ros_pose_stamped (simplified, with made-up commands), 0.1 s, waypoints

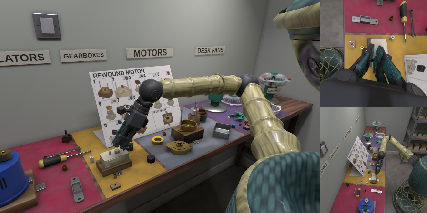R 612 -219 124, 35 38 -86, 73 -68 -1, 10. Camera 175 270 518, 45 -82 -35, -87 -49 2
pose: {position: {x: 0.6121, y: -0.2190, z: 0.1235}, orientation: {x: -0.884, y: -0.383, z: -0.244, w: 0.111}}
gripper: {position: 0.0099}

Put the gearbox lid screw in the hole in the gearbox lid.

pose: {position: {x: 0.6319, y: -0.2424, z: 0.1262}, orientation: {x: -0.904, y: -0.333, z: -0.252, w: 0.093}}
gripper: {position: 0.0078}
